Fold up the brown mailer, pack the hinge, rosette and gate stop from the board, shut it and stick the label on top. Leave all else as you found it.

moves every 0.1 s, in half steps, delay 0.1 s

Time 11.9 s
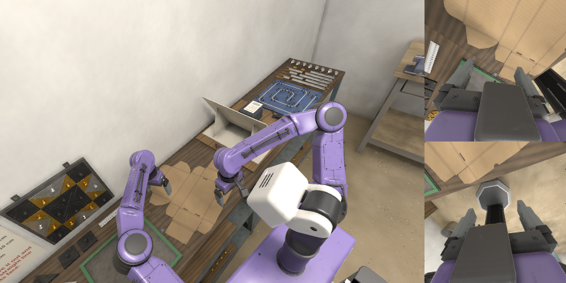C546 R499693360500600500575500566094e577618382 L420712380504600499597496477094e431652298

R466534528505486507500 L502548499
R434568555509474516500e456538538 L502596499500502500496
R405600580512462521500e437558553 L502636499
R393610591514458524500e433570558 L497638502
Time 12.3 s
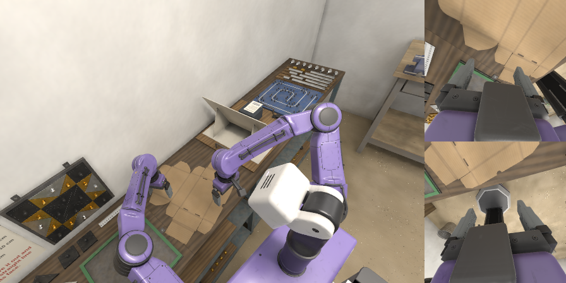C546 R492701366494600503567502574094e572623386 L420723380504600499597496477090e430657298

R391612592514456524500e434576555 L498602501
R395612587515456526500e439582552
R401614582515456526500e445588547
R410618574516456528476e452590543
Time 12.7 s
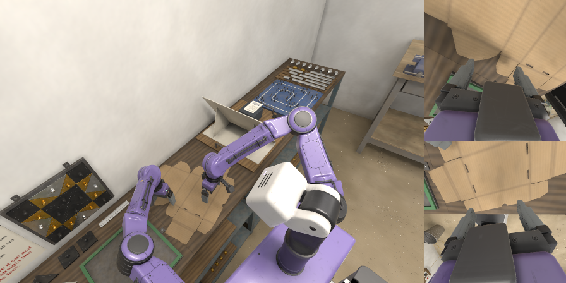C546 R475719380481598507548503588094e561635394 L420736380504600499597496477090e430662300

R428626557516454528500e467590540
R448626538515456526500e478584535 L500500500
R474594518511468519500
R488554508506482513500
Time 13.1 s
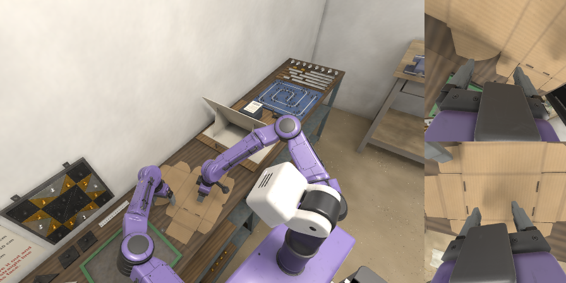C546 R465738388467594508526500597070e556648400 L420736380504600499597496477090e429662299

hold
hold
hold
hold
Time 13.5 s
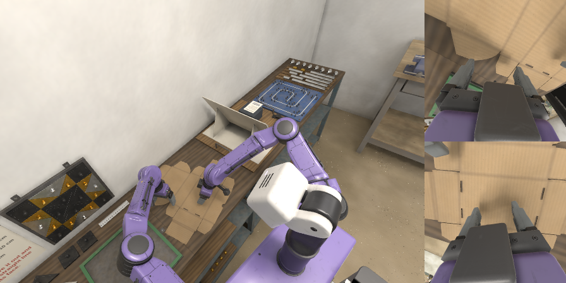C546 R464740388464593508523500597070e557650401 L420736380504600499597496477090e429662299

R498514504
R497526507
R497532507
R498530504
R498520501
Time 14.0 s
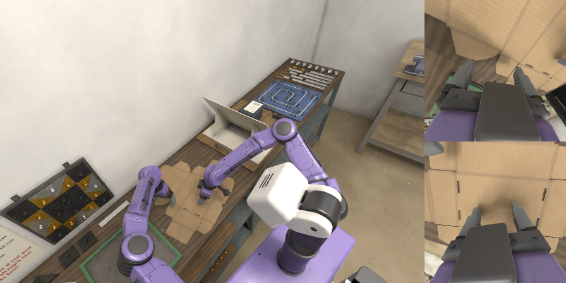C546 R464744389464593509523500597070e555652401 L420736380504600499597496477090e429662299

R502512499
R512512492
R524512481
R535512473e517496503
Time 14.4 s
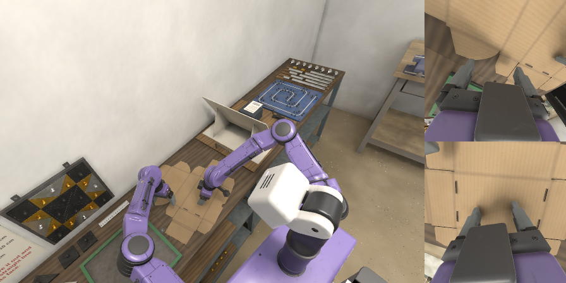C546 R464744389463592509523500597070e556651401 L420736380504600499597496477090e429662299

R545512467e519496504
R548512467
R546512468
R546512468
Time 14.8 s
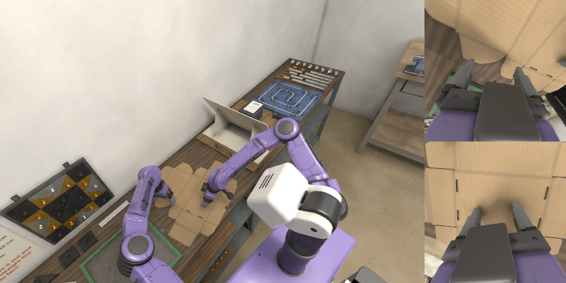C546 R470744384462592509523500597070e559650401 L420736380504600499597496477090e429662299

R545512467
R545512467
R545512467
R546512468e517500503
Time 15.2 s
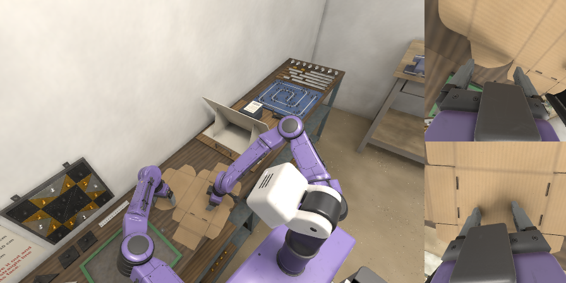C546 R476744380462592509523500597070e562648401 L420736380504600499597496477090e429662299

R545512469e518502505
hold
R518512488
hold
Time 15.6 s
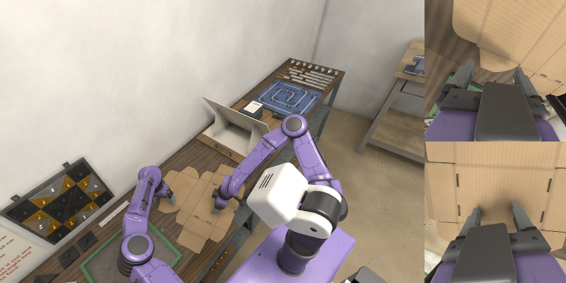C546 R481744376462592509523500597070e565648402 L420736380504600499597496477090e429662299

R505512497
hold
hold
R503514498 L501520497500496500500
R503516498 L501538494500492500500
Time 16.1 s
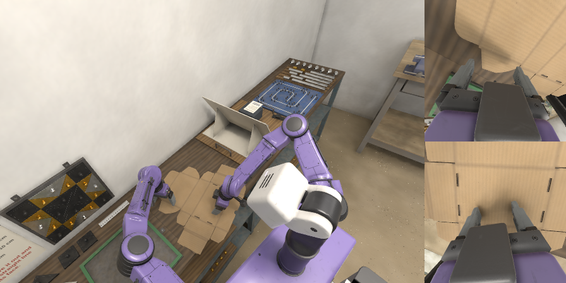C546 R482744376463592509523500597070e565648402 L420736380504600499597496477090e429662299

R503518498 L502552492500488500500
R503520498 L503550493500490500500
L502540496
L503530498500496500500
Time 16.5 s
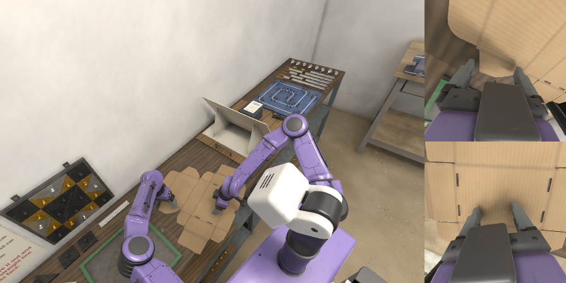C546 R482744376462592509523500597070e565648402 L420744378504600499598496482090e429665299

L503520501
hold
L506504501
L512504499
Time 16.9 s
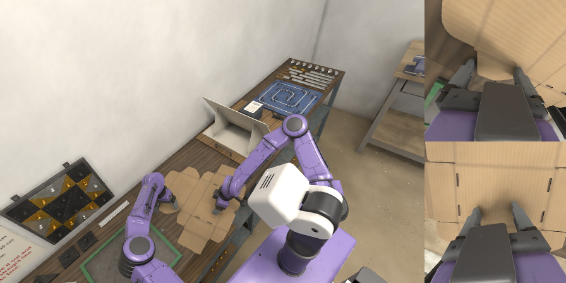C546 R482744376462592509523500597070e565648402 L421746378503600500599497483091e429665300

L516504499
L519504499
L514504500
L512502499
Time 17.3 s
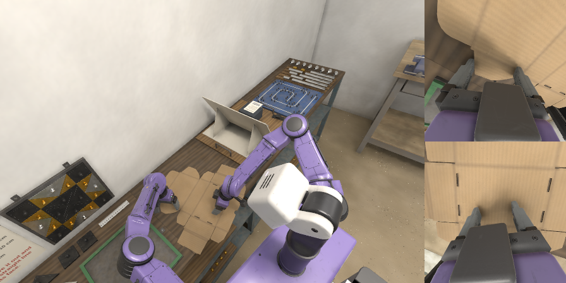C546 R482744376463592509523500597070e565648402 L422746378503600500599497483091e429664299

L512500499e495504493
L510494500
R502522499 L508484502
L508474502
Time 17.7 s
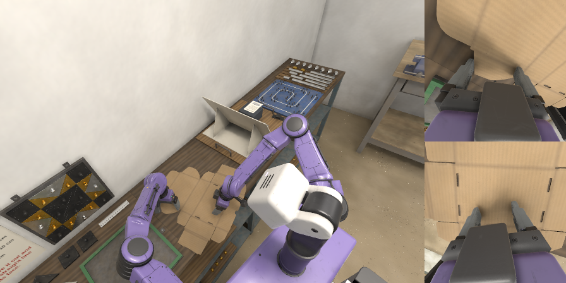C546 R482744375463592509523500597070e565647402 L423745378503600500599497484091e428664299

L510462500501502502500
L512452499502502506500
L517446496502504513500
L520442494502506518500
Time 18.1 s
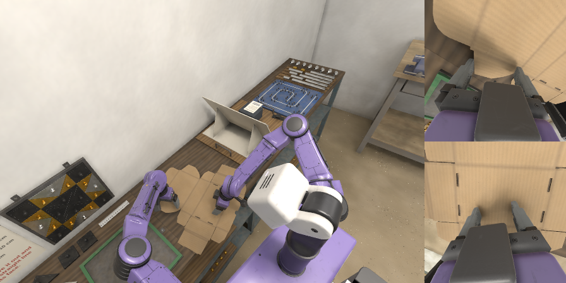C546 R482745375463592509523500597070e565647402 L424738377499600501599501484091e428659297

L525444490503508522500
L528446488505508525500e507440478
L531450486506508527500e510442479
L533454485506508527500
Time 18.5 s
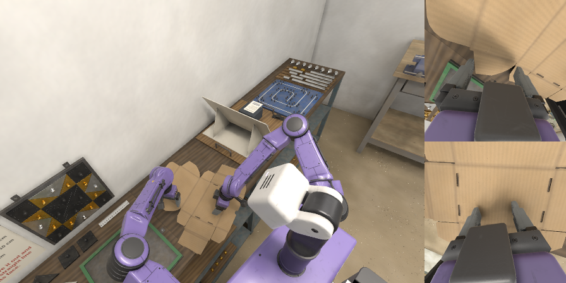C546 R482745375463592509523500597070e565648402 L427729375484599504597516481091e430649294

L535462483505508525500
L531470486504508524500
L522482490
L511496498
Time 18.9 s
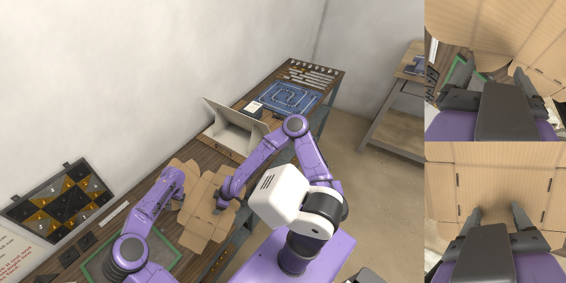C546 R482744375463592509523500597070e565648402 L432724372471595507593530478090e432641292

L482522510498500489500
L461550522493496476500
L450572527492494464500
L449582525492494460500e473596524
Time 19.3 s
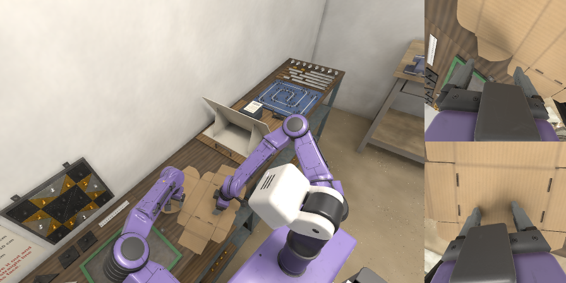C546 R482744375463592509523500597070e565648402 L428729375479598505595521479090e431647294

L454582522491498458500e480600524
L460578516492498460500e487596523
L472558512494500470500
hold
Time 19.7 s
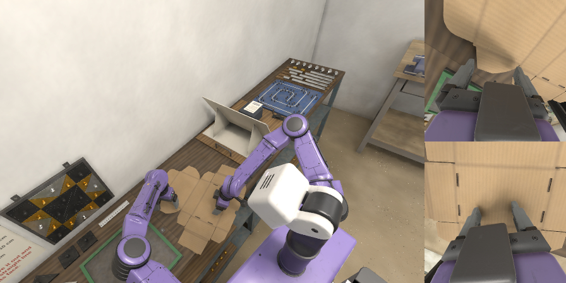C546 R482744375463592509523500597070e565647402 L422741377501600499598499480090e428662298

hold
hold
hold
hold
hold
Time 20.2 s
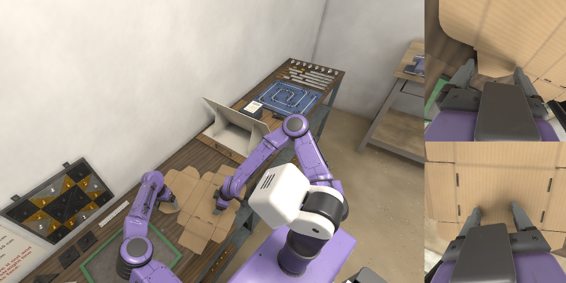C546 R482744375463592509523500597070e565648402 L421742378504600499598496479090e428664298

hold
L495504503
hold
hold
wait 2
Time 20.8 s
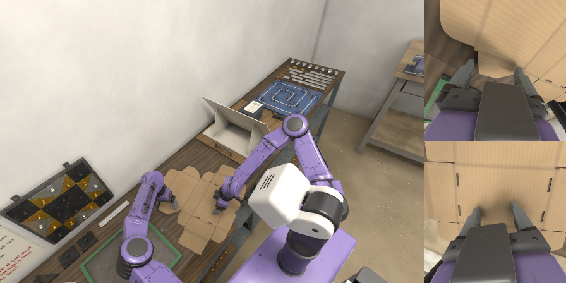C546 R482744375463592509523500597070e565648402 L421742378504600499598496479090e428664298

L504514502
L510522500
L515512497
L517488496
L519460492
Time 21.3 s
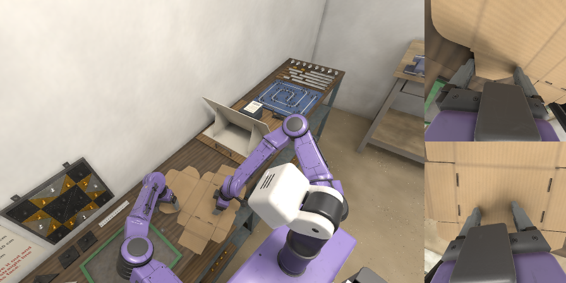C546 R482745375463592509523500597070e565648402 L423744377503600500598497480091e428664298

L525442487502502499500
L535430481502506496500e486456466
L543428475505510494492
L553430471510516490500
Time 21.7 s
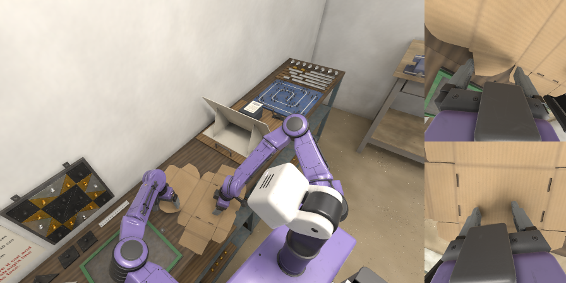C546 R482744375463593509523500597069e565647402 L426733375503600502598498478086e426656293

L559442466516520489476
R497520502500500500500 L556458464521526485500
L548470467525528483460
L535488473524528481500
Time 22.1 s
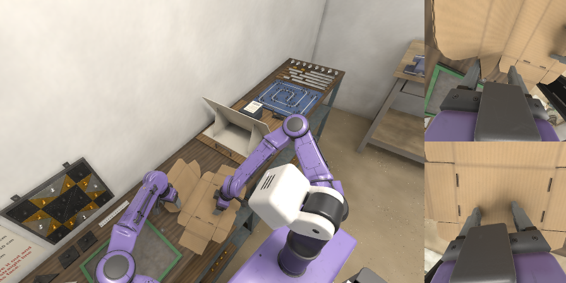C546 R482745375463593509523500597069e565648402 L434724369509599512594496466033e421651282

L526504482520524479482
L513530491513518487500
L502548499507510495496e487532487
L495546503506504505500e492522496
